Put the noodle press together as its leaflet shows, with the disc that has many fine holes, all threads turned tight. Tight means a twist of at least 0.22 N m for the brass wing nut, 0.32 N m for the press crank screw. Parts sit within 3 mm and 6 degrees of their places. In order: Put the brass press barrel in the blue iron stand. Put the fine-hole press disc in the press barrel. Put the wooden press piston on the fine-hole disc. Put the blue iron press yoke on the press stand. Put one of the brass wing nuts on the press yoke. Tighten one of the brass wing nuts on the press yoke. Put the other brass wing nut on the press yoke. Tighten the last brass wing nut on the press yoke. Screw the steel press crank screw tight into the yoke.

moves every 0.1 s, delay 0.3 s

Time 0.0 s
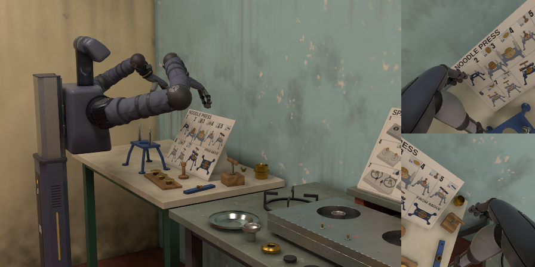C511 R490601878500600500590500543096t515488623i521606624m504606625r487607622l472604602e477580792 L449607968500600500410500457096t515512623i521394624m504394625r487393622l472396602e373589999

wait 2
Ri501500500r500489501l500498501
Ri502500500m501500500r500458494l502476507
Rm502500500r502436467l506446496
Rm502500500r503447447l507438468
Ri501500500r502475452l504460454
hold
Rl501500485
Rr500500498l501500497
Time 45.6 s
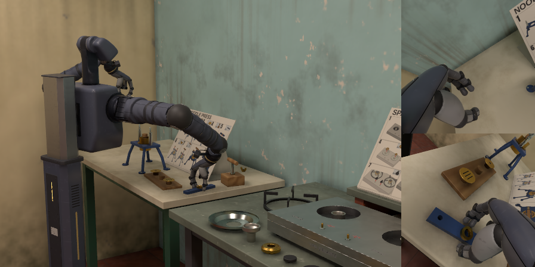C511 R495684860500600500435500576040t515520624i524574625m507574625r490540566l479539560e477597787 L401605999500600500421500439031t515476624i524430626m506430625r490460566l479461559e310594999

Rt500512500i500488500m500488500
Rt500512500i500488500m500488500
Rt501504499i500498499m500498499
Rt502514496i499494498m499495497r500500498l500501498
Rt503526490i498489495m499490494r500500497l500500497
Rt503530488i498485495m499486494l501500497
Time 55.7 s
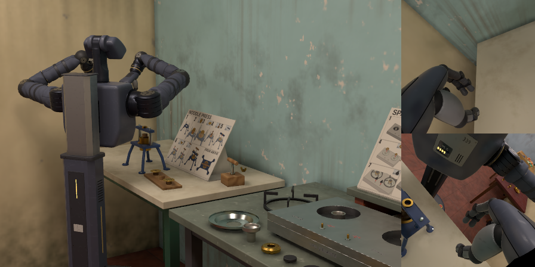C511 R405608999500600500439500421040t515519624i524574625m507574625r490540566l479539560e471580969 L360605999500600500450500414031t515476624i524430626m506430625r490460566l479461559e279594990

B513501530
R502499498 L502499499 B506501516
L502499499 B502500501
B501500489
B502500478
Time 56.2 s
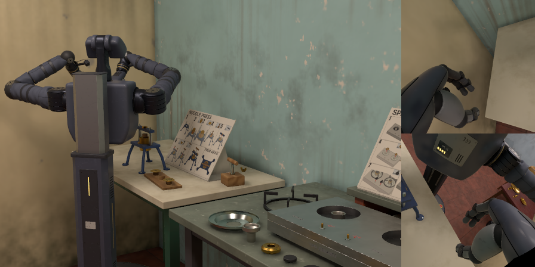C511 R393608999500600500451500413040t515519624i524574625m507574625r490540566l479539560e462580988 L342605999500600500463500407031t515476624i524430626m506430625r490460566l479461559e269594982

R502500501 L502500501 B503500468
B504500460
B505500451
R501500499 L501499500 B506500443
B507500436
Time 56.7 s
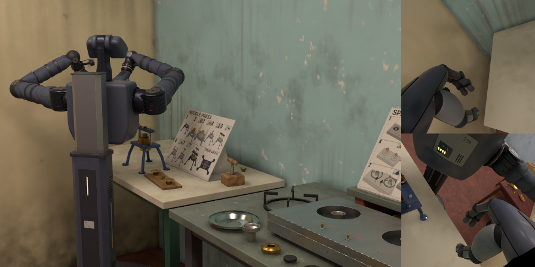C511 R400607999500600500445500416040t515519624i524574625m507574625r490540566l479539560e467580985 L352605999500600500456500410031t515476624i524430626m506430625r490460566l479461559e274594989

L502500500 B508500430
R501500500 B509500425
B509500422
R501500499500501500500 B509500419
B509500418
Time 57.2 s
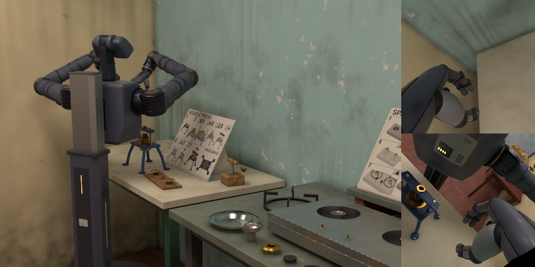C511 R429608999500600500425500433040t515519624i524574625m507574625r490540566l479539560e488580965 L390605999500600500435500424031t515476624i524430626m506430625r490460566l479461559e303594999

B509500418
B508500420
B508500423
B508500428
B508500433
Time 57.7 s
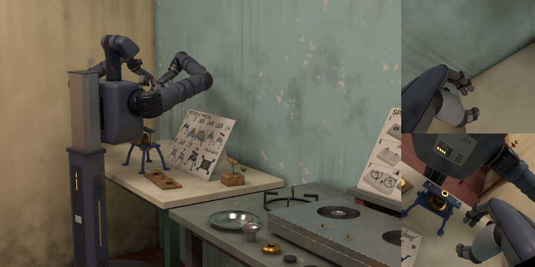C511 R456608995500600500410500457040t515519624i524574625m507574625r490540566l479539560e501580942 L431605999500600500417500445031t515476624i524430626m506430625r490460566l479461559e335594999

B507500439
B506500447
R499499500 B505500457
L498499500 B504500466
R498499501500499500500 B503500476
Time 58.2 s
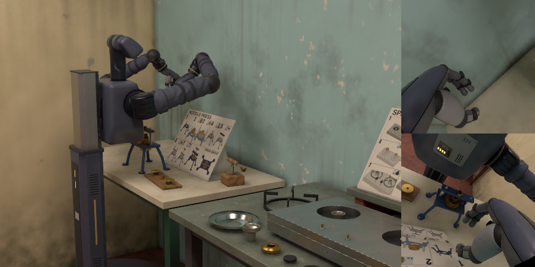C511 R478608979500600500402500480040t515519624i524574625m507574625r490540566l479539560e508580915 L466605999500600500406500467031t515476624i524430626m506430625r490460566l479461559e373594999

B502500487
R499500501 L498500501
hold
hold
hold
